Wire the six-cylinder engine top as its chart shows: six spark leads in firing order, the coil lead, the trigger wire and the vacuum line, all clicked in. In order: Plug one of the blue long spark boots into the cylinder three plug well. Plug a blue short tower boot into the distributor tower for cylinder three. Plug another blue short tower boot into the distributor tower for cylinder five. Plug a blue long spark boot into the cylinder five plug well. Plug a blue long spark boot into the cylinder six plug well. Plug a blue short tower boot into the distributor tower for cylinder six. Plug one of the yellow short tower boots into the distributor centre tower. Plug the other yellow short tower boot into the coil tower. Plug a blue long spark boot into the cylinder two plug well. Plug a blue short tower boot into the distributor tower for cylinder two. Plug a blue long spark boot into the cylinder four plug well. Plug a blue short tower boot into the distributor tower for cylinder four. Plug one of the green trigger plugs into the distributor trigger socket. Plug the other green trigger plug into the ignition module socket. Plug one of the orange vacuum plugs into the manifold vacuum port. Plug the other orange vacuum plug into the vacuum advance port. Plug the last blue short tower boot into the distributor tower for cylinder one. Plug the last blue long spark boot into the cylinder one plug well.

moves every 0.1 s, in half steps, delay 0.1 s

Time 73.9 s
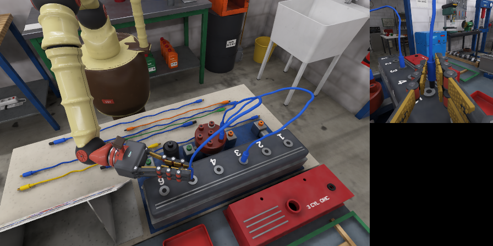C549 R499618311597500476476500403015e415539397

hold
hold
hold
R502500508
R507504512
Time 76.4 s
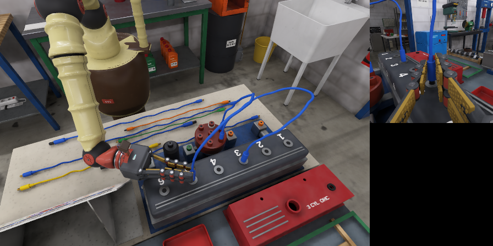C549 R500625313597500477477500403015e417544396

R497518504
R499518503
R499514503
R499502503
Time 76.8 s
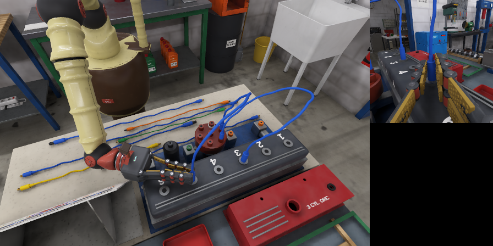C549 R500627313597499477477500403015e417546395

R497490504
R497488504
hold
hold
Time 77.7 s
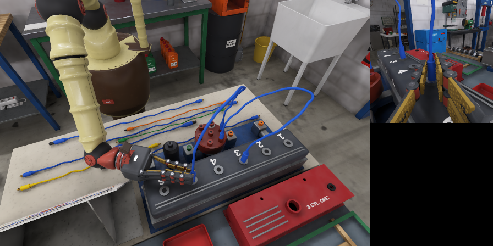C549 R500627313597501476476500403015e417544396

hold
R497494504500500500515
hold
hold
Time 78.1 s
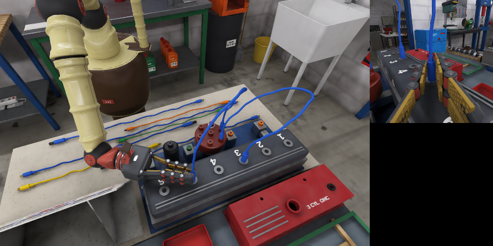C549 R500627313597501476476500403015e417544396

hold
hold
hold
R494498501
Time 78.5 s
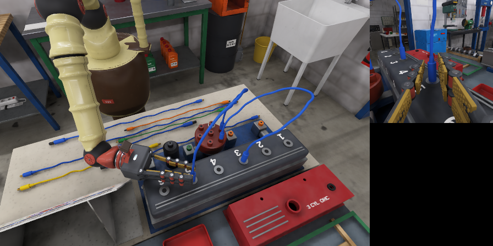C549 R500626313597501476476500403030e417544396

R474490507
R452480512501496502500
R441454516503488514500
R438434515505480529500
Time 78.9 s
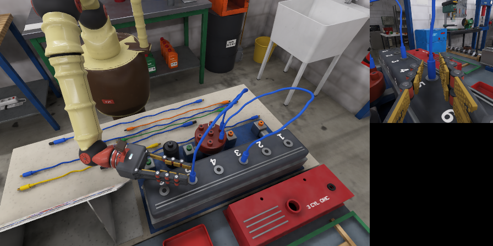C549 R495625314597502477477500403030e414542396

R432440521506474545500
R422468528510472556500
R414490531508474561500
R412504531507474562500
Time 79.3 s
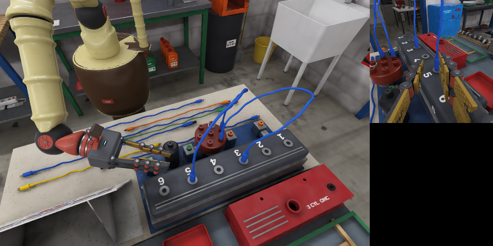C549 R481615319595530493493501400030e406524402

R413512533505474563500
R414514535503476564500
R414514535499476566500
R415516537497474565500
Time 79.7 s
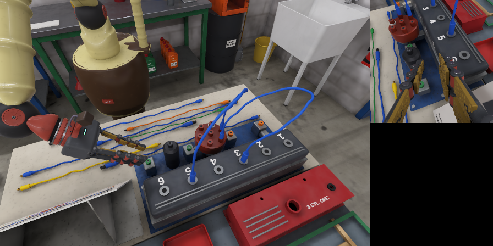C549 R463618325573568510509506401030e404512407

R415518537494474565500
R415520537493474563500
R418528538490472562500
R422538536489472560500
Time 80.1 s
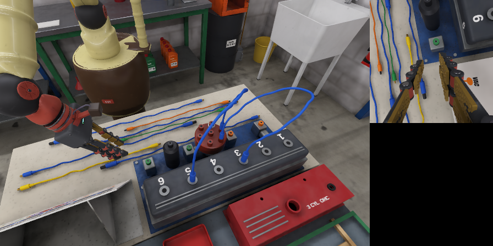C549 R446622333534593518523510403030e408505412

R437560530490478549500
R456576519491484534500
R476578511494492519500
R491562505
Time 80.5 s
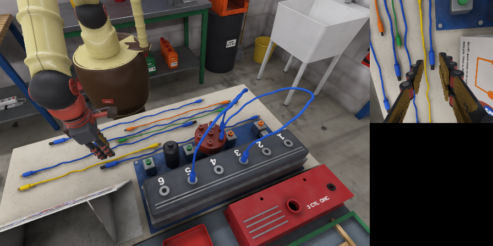C549 R433634339498599514535513407030e413505414

R496532502
R497508504
hold
hold
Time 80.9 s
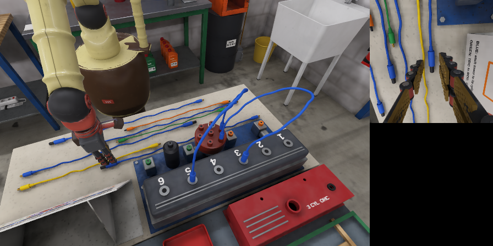C549 R432643339495599513535514407030e414509411

R499506503500500500492
R499518503
R500528504
R500532504
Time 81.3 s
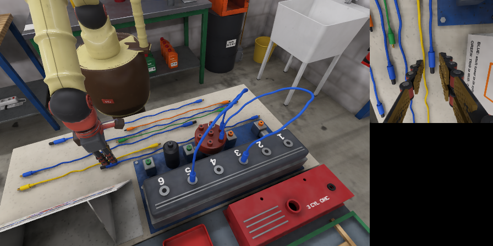C549 R432645340495599513535514407030e415510411

R499536507
R498538508
R497534506
R497528506
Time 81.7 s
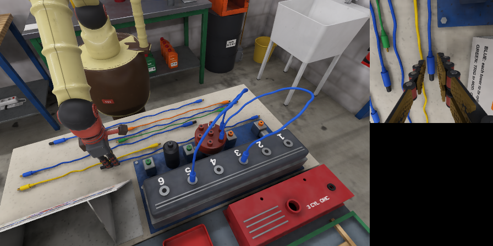C549 R432653340495599513535514407022e416514408

R497520506
R497514504
R497506504
hold
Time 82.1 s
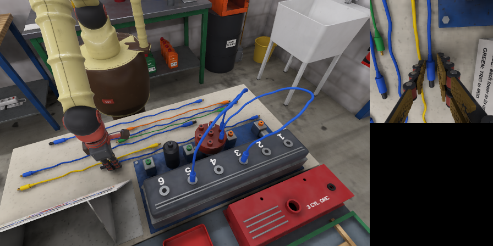C549 R432658341495599513535514407022e416517406

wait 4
R498498501
hold
hold
R499498503500500500478
hold
hold
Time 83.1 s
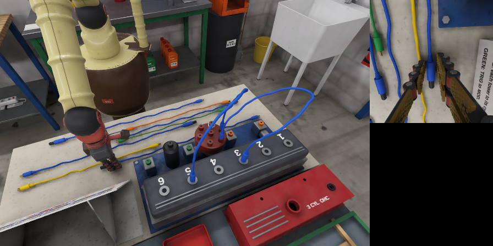C549 R432659341495599513535514407022e416517406

hold
hold
hold
hold
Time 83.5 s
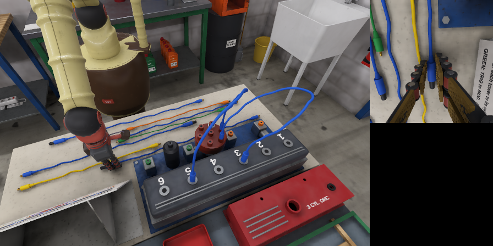C549 R432659341495599513535514407015e416517406

hold
R496492502
R498472501501502497500
R500448500502504495500
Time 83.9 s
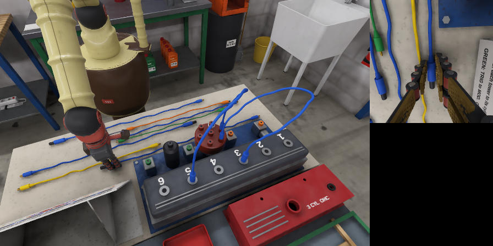C549 R432659341495599513535514407015e416517406

R503426496504512482500
R509420491506520469500
R516426480509526461500
R526440472509528459500
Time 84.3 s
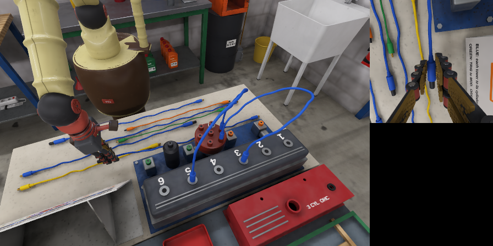C549 R433644340511598515527512404015e411510410

R535448468506528456500
R541454466505528454500
R543454465502528453500
R543454465500528454500
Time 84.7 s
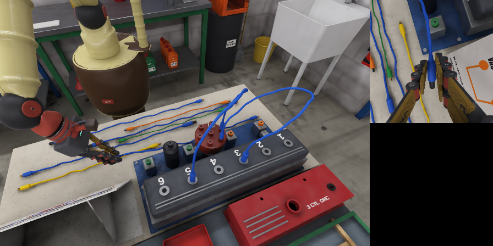C549 R440635333539591514512510401015e404510409

R543456465496528454500
R543456465494528455500
R543458465493528454500
R544456465493528454500
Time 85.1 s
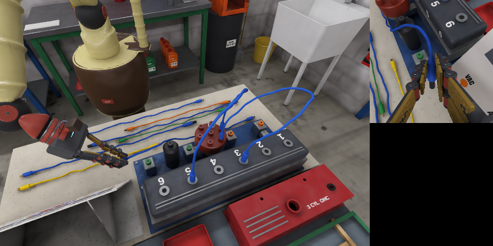C549 R450627325567574502495507400015e399511408

R545458466489526454500
R544456465487526455500
R545458466485528456500
R545458466485528456500
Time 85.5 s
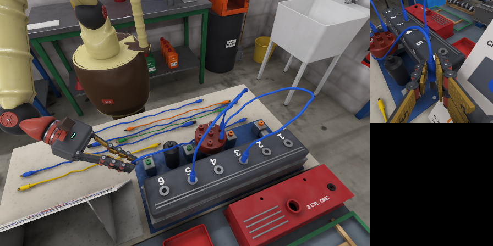C549 R461617317587545481476504403015e398514409

R548464467482526458500
R547470465481524460500
R546492468483522464500
R544514472483520468500
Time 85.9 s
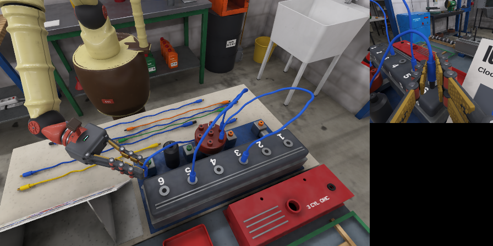C549 R470611310591520463462501408015e402520408

R536532478488516477500
R525536487492510486500
R512522496496506493500
Re506530499
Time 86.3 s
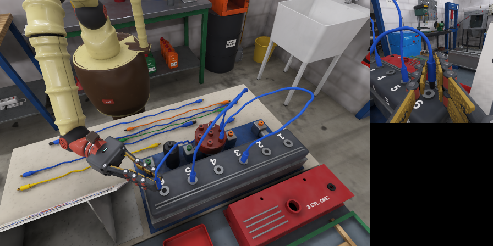C549 R479618304588501452452500412015e408533402

R497496504
hold
R499498503
R502500504
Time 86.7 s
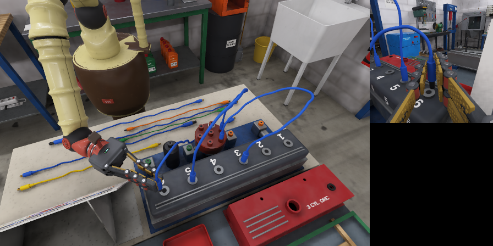C549 R479618305587500451451500413015e408534403

R508502507
R510506510
R507508510
R504510507
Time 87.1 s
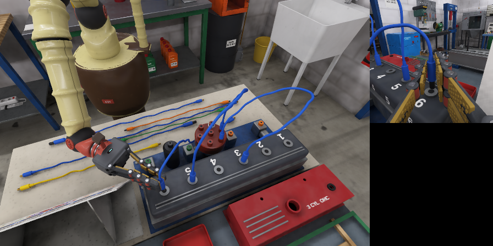C549 R481620305587500451451500413015e409535403

R500508504
R499508503
R498506501
R498504501
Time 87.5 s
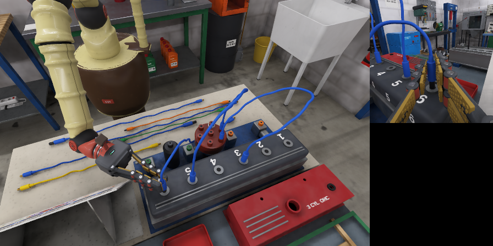C549 R481622306587500451451500413015e410537402

hold
R499498503
hold
Re502516499
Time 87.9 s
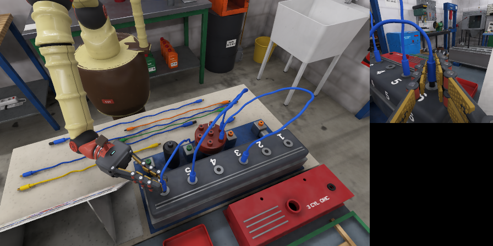C549 R481623306587500451451500413015e410538401

hold
hold
R499504503
R499510503
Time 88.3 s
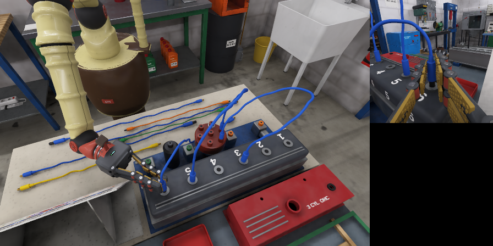C549 R481623306587500451451500413015e410538402

R499516503
R499520503
R499518503
R499522503
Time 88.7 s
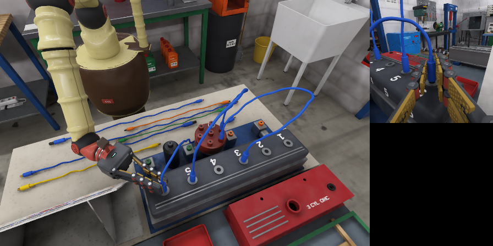C549 R481626306587499452451500413015e410540401

hold
hold
R499502503
R499494503
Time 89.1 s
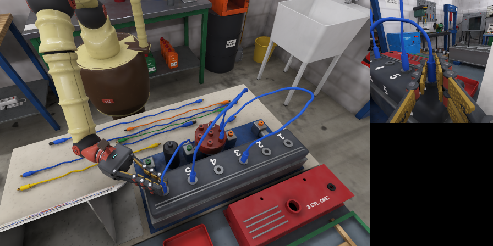C549 R481627306587499452452500413015e410542400

R499492503
hold
hold
R497492504500500500515
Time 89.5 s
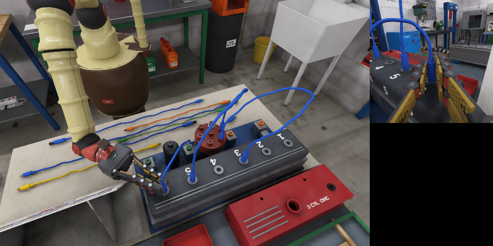C549 R481627306587500451451500413015e410541401

hold
hold
hold
hold
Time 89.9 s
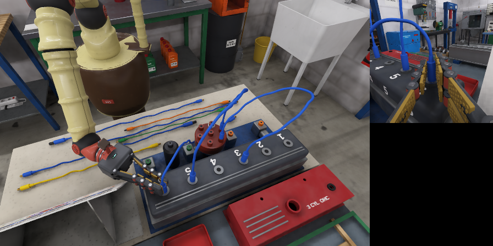C549 R481626306587500451451500413017e410540401

hold
hold
hold
R497496504
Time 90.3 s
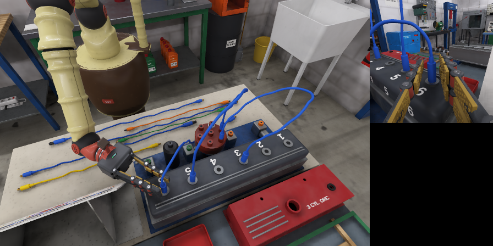C549 R481626306587500451451500413030e410540401

R478490514500498500500
R456482524502496504500
R446458531506486515500
R453432539510474527500
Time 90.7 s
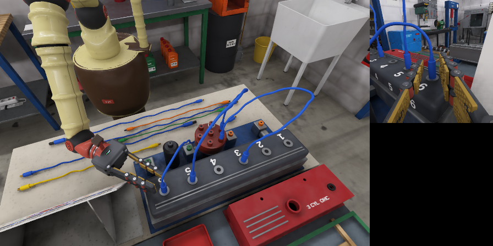C549 R477625308588501452452500412030e407538402

R470432555513460536500
R490452574512450543500
R505474584510446547500
R513484591505446547500
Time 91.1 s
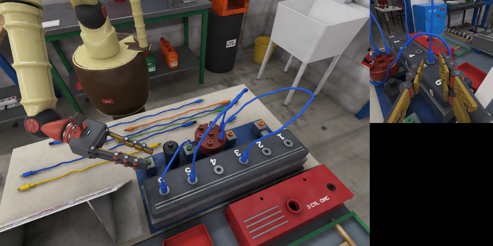C549 R471613321594530481481499402030e401520409

R517490595501444547500
R517488598498444547500
R519490601493444545500
R519492601487444543500
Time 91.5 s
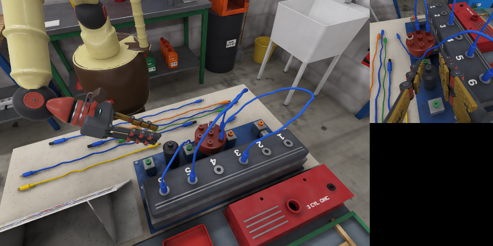C549 R474611338582556512515499401030e406509414

R522490600483442541500
R523492597482442539500
R524494591478442535500
R527496588476440531500
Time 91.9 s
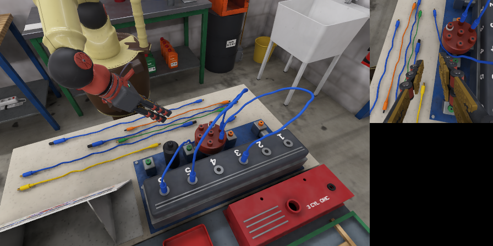C549 R480611361548581533557499418030e415501423

R532496580475438525500
R535498577475436521500
R535502570475436516500
R539502563474436512500
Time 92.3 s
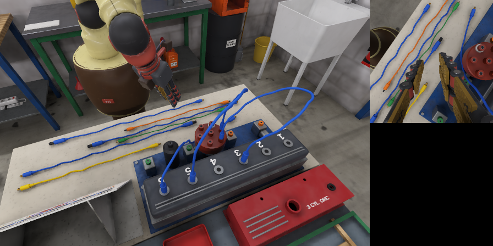C549 R486611375521592532584499446030e425496434

R539504556477436508500
R543504550480434504500
R545504541480434502500
R545506537483434498500
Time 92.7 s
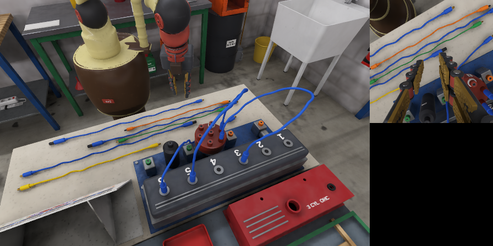C549 R496613388500598519600500498030e432494442

R547508532486432496500
R548510526489432497500
R551512518491432496500
R552512515493432495500
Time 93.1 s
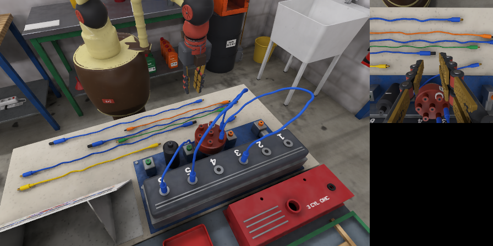C549 R507615394495600509589500546030e438495447

R553510510494432494500
R555510504495432496500
R556512502497432495500
R556514502498432496500
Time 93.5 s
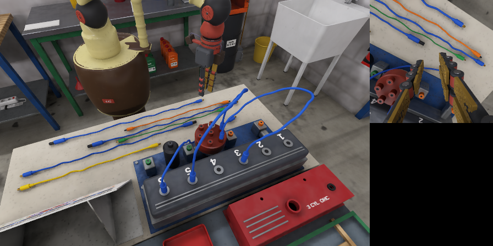C549 R519618395495600503555500583030e445498447

R553514501498432496500
R555514500500430496500
R555512500500430496500
R555514500500432496500
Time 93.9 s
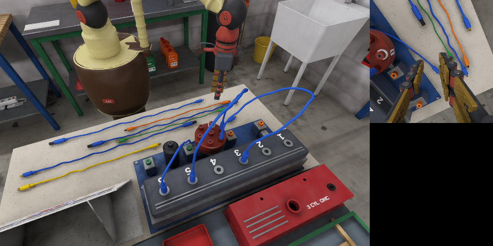C549 R531622394497600501507499600030e454503445

R555520500500432496500
R555528500500432496500
R547552502500442496500
R533576502500456496500
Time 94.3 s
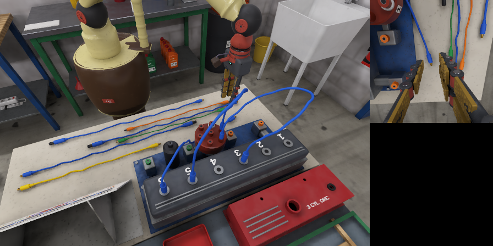C549 R543628393498600500459499591030e462510443

R517578502500476496500
R503564501
R496534502499500498500
R495510503
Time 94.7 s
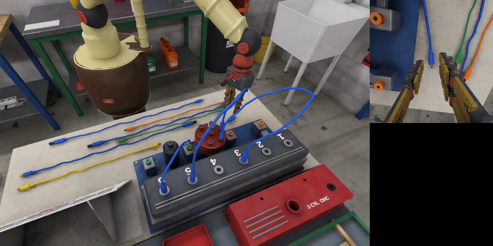C549 R547644393500600501445499584030e468519440

hold
hold
R499506503499500498490
R499516503
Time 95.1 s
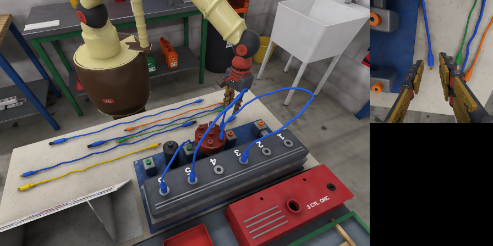C549 R547644394500600501445500584030e469520440

R499526503500498500500
R500532500
R499538503
R499538503
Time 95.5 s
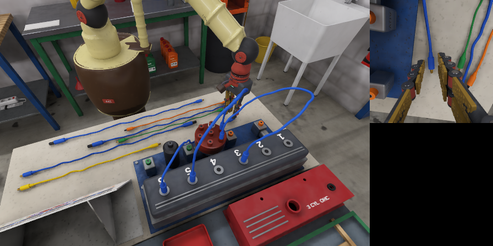C549 R547651393500600501444499583022e470523439

R499530503
R496526502
R496518502
R498514501
